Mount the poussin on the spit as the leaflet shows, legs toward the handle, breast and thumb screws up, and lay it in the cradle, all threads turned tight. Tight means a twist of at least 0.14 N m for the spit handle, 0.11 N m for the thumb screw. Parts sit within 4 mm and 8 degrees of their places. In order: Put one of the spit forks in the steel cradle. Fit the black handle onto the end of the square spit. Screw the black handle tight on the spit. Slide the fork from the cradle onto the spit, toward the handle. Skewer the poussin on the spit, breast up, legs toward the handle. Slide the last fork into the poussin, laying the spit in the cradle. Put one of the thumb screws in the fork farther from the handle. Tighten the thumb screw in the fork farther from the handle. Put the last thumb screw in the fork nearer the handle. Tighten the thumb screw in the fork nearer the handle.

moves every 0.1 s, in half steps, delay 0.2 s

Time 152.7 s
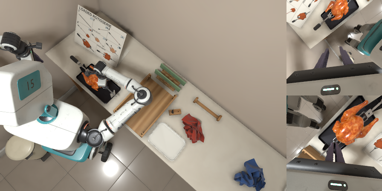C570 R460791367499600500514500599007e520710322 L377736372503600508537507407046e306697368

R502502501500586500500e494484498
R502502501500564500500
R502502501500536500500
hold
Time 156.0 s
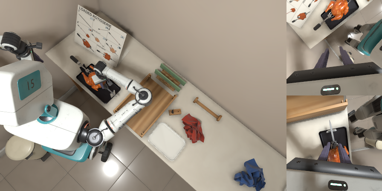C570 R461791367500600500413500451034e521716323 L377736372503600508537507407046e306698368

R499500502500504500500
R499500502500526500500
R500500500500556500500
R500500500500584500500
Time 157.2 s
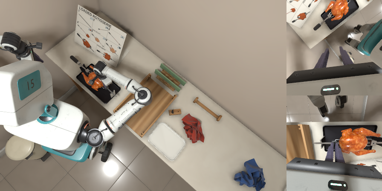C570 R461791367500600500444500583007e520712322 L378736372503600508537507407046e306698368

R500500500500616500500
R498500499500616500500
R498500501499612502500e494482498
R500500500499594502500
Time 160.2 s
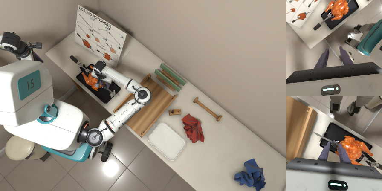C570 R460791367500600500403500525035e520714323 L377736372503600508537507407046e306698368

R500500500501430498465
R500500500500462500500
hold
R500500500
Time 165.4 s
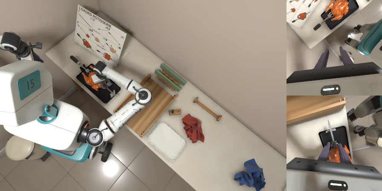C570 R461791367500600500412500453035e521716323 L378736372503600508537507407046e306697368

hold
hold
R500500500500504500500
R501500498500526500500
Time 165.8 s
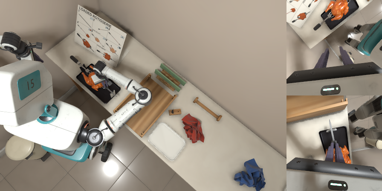C570 R460791367500600500413500451007e521716323 L377736372503600508537507407046e306697368

R501500498500554500500
R500500500499584502500
R500500500498606501500e496488501
R498500499498614501500
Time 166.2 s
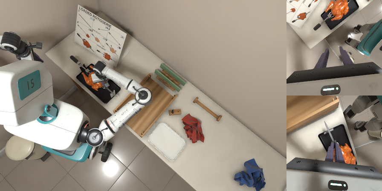C570 R461791367500600501402500478007e521716323 L377736372503600508537507407046e306697368

R498500499500616500500
R498500499500616500500
R498500499499616502500e499484496
R498500499499616502500
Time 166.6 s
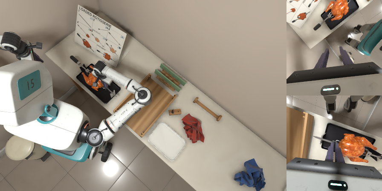C570 R461791367500600500420500561007e520714323 L378736372503600508537507407046e306697368

R498500499499616502500
R498500499499616502500
R500500500500616500500e497484497
R500500500500616500500
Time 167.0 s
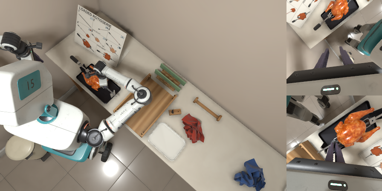C570 R460791367499600500496500600007e520711322 L378736372503600508537507407046e306697368

R500500500500612500500
R500500500500594500500
R500500500500570500500e496486499
R501500502500538500500
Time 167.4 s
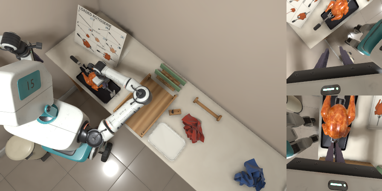C570 R460791367500600500573500569007e519708322 L377736372503600508537507407046e306698368

R501500502500514500500
hold
hold
R500500500502498499528
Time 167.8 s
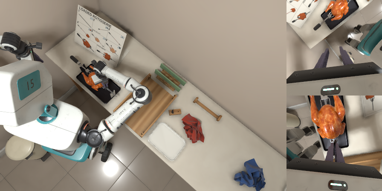C570 R460791367499600500588501548007e518706322 L377736372503600508537507407046e306697368

hold
R500500500500500500500
hold
hold
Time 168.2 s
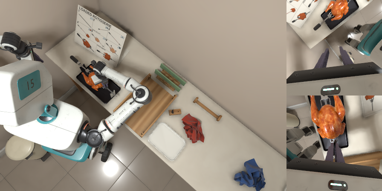C570 R460791367500600501587500549007e518706322 L377736372503600508537507407046e306697368

hold
hold
hold
hold
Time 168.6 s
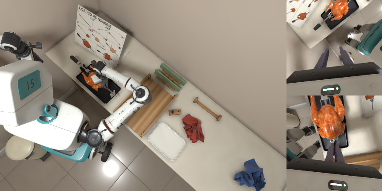C570 R460791367500600500587500549017e518706322 L377736372503600508537507407046e306697368

hold
R500500500500496500500
R500500500500474500500
R500500500500446500500
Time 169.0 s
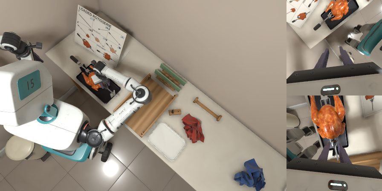C570 R460791367500600500587500549035e518706322 L377736372503600508537507407046e306697368

R502500501500416500500
R500500500500394500500e504514501
R500500500500386500500
R500500500500384500500e504512501
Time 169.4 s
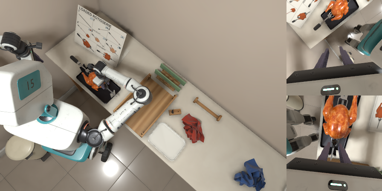C570 R460791367499600500553500585035e519708322 L377736372503600508537507407046e306697368

R500500500502384501500
R500502500502384501500
R500502500500384500500e501510502
R500500500500384500500
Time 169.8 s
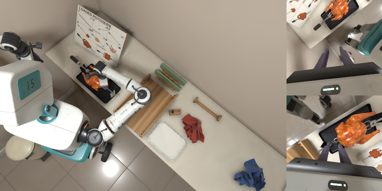C570 R460791367499600500468499595035e520711322 L377736372503600508537507407046e306697368

R500498500501384498500
R500500500501384498500
R500500500500384500500e499506502
R500500500500388500500
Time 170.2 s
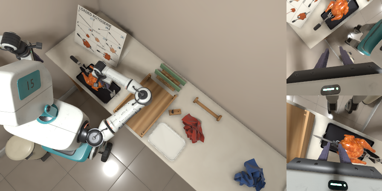C570 R460791367500600500407500536035e521714323 L377736372503600508537507407046e306697368

R500500500502406501500
R500500500500430500465
R500500500500462500500
hold
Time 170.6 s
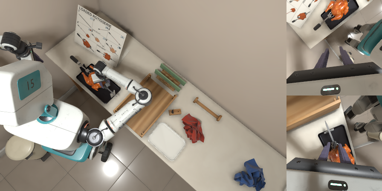C570 R460791367499600500408500461035e521716323 L377736372503600508537507407046e306697368

hold
hold
hold
R500500500500504500500
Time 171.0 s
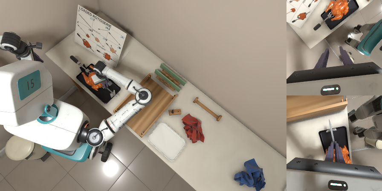C570 R460791367500600500413500451007e521717323 L377736372503600508537507407046e306697368

R500500500500526500500
R500500500500554500500e498490499
R500500500500584500500
R500500500500606500500
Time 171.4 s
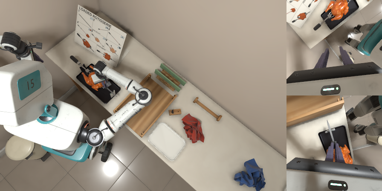C570 R460791367500600500407500464007e521717323 L377736372503600508537507407046e306697368

R502500501498614499500e496488501
R502500501498616499500
R502500501500616500500
R500500500500616500500e499484496
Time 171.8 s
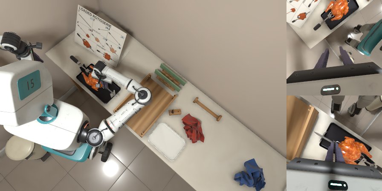C570 R460791367500600499409500542007e521714323 L377736372503600508537507407046e306697368

R500500500500616500500
R500500500500616500500
R500500500500616500500
R500500500500616500500e494484500
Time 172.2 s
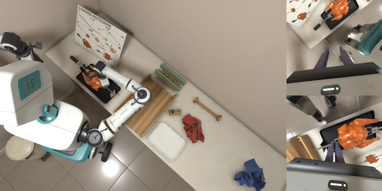C570 R460791367499600500475500597007e520711322 L377736372503600508537507407046e306698368

R500500500500616500500
R500500500500612500500
R500500500499594502500e494486498
R500500500498570501500
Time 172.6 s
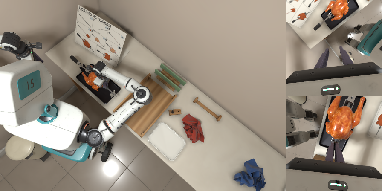C570 R460791367500600501558500581007e519709322 L377736372503600508537507407046e306697368

R500500500498538499500
R501500498500512500500
hold
R501500498500500500500
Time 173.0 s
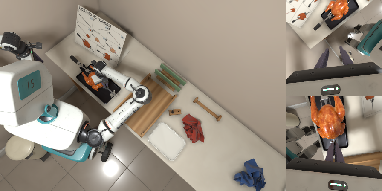C570 R460791367500600500587500549007e518706322 L377736372503600508537507407046e306698368

hold
R498500499500500500528
hold
hold
hold
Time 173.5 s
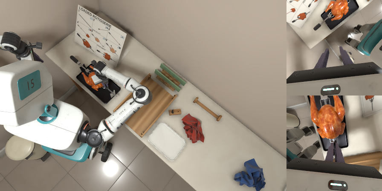C570 R461791367500600501587500549007e519706322 L377736372503600508537507407046e306698368

R500500500500496500500
R502500501500474500500
R502500501500446500500
R500500500500416500500
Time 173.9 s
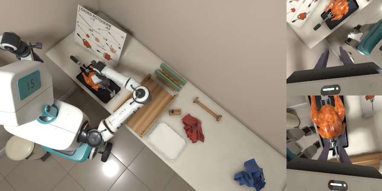C570 R460791367500600501587500550035e519706322 L377736372503600508537507407046e306698368

R500500500500394500500e504510501
R500500500500386500500
R500500500500384500500
R500500500500384500500
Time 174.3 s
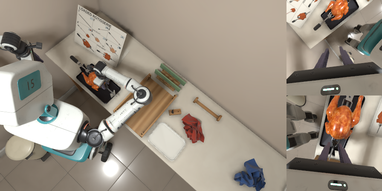C570 R460791367499600500544500590035e519709322 L378736372503600508537507407046e306697368

R500500500502384501500e502508501
R500500500502384501500
R500500500501384498500
R500500500501384498500
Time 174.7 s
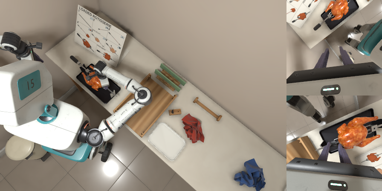C570 R460791367499600500458500591035e520712322 L378736372503600508537507407046e306697368

R500500500500384500500e502508501
R500500500500384500500
R500500500500388500500
R500500500500406500500
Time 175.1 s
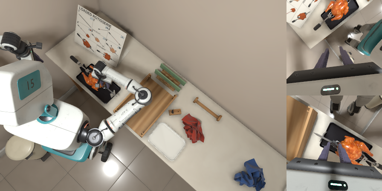C570 R460791367500600500403500525035e521715323 L377736372503600508537507407046e306697368

R499500502502430501465e500502500
R500500500500462500500
hold
hold
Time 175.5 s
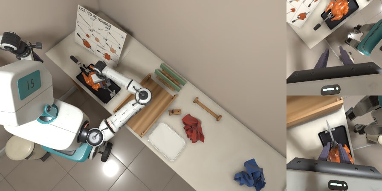C570 R460791367499600500410500456035e521717323 L378736372503600508537507407046e306697368

hold
hold
R500500500500504500500
R500500500500528500500
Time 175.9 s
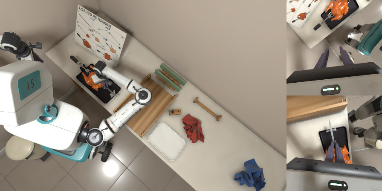C570 R460791367500600500413499451007e521716323 L377736372503600508537507407046e306697368

R500500500500556500500
R500500500500584500500
R500500500500604500500e499486498
R500500500500614500500
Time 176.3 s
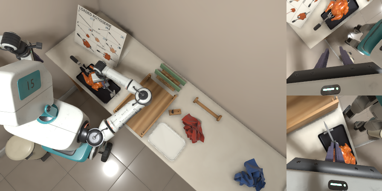C570 R460791367499600500402499479007e521716323 L378736372503600508537507407046e306697368

R498500499498616499500
R498500499498616499500
R498502499499616502500e496486499
R498502499499616502500
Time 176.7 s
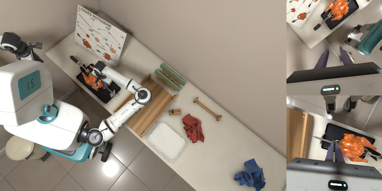C570 R460791367500600500421500561007e520714323 L378736372503600508537507407046e306697368

R498502499499616502500
R498500499499616502500
R498500499499616502500e494484498
R498502499499616502500
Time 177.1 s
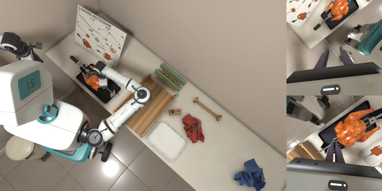C570 R460791367500600500497500600007e520711323 L378736372503600508537507407046e306697368

R500502500500612500500
R500502500498594499500
R500502500498570501500e496488499
R500502500499538502500
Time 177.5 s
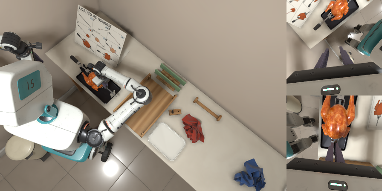C570 R460791367500600501573500569007e519708322 L377736372503600508537507407046e306698368

R500502500500512500500
hold
hold
R500502500500500500528
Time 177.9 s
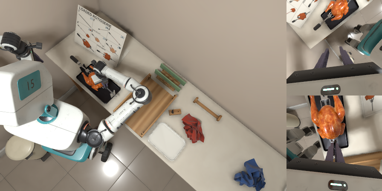C570 R460791367499600500587500549007e518706322 L377736372503600508537507407046e306698368

hold
hold
hold
hold
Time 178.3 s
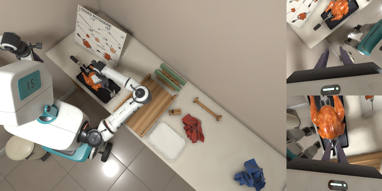C570 R460791367499600500588500548032e518706322 L377736372503600508537507407046e306698368

hold
R502498501500484500500
R502498501500458500500
R500500500500430500500
R500502500500404500500
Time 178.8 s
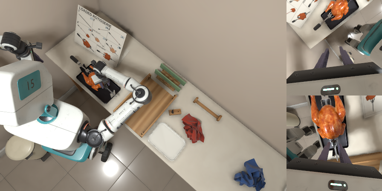C570 R460791367499600500585500553035e518707322 L377736372503600508537507407046e306698368

R500500500502390501500e504512501
R500500500502386501500
R500500500500384500500
R500500500501384498500
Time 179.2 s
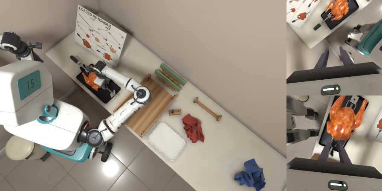C570 R460791367499600500533500594035e519709322 L378736372503600508537507407046e306697368

R500500500500384500500e502508501
R500500500500384500500
R500500500502384501500
R500500500500384500500e501512502
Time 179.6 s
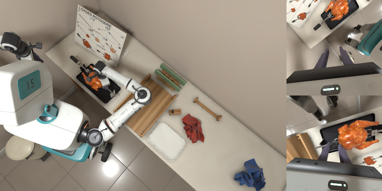C570 R460791367499600500448500586035e520712323 L377737372503600508537507407046e306697368

R500500500501384498500
R498500499500384500500
R501500498500396500500e499506502
R502500501502418501500
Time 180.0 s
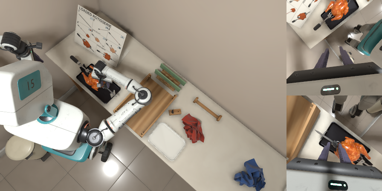C570 R460791367500600500401500514035e521715323 L378736372503600508537507407046e306698368

R500500500502446501465
R500500500500476500500
R500500500
hold
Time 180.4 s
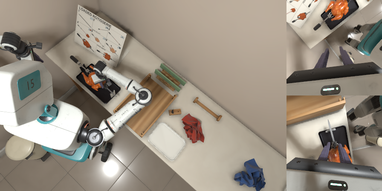C570 R460791367499600500412500453035e521717323 L378736372503600508537507407046e306697368

hold
hold
hold
hold
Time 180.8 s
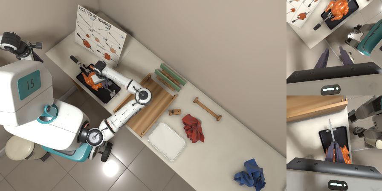C570 R460791367499600500413500451007e521717323 L377736372503600508537507407046e306697368

R500500500500514500500
R500500500500540500500
R500500500500570500500
R500500500500596500500e499486498
R500500500498612499500
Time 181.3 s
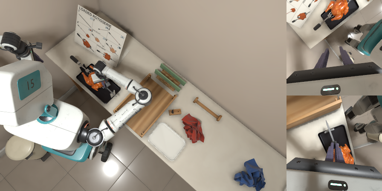C570 R460791367499600500404500471007e521717323 L377736372503600508537507407046e306697368

R502500501498616499500
R502502501500616500500e499488498
R502502501500616500500
R502502501500616500500
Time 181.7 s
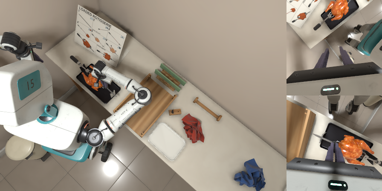C570 R460791367499600500414500551007e520714323 L377736372503600508537507407046e306698368

R502502499498616499500e496486499
R502502499498616499500
R502502499500616500500
R502502499500616500500e499484496
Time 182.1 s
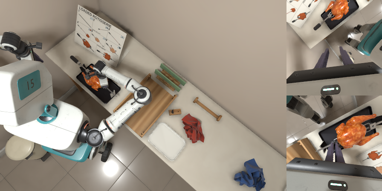C570 R460791367499600500485500599007e520711323 L377736372503600508537507407046e306698368

R503502497500616500500
R502502499500606500500
R501502498499584502500
R501502498501554502500
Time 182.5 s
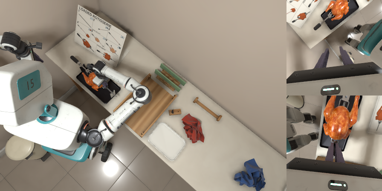C570 R460791367500600500566500575007e519708323 L377736372503600508537507407046e306697368

R501502498501524502500
hold
hold
R501502498500500500528
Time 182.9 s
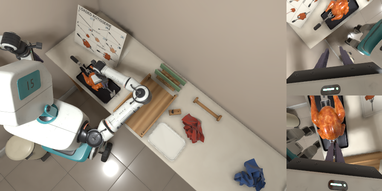C570 R460791367500600500587500549007e518707323 L377736372503600508537507407046e306697368

hold
hold
hold
hold
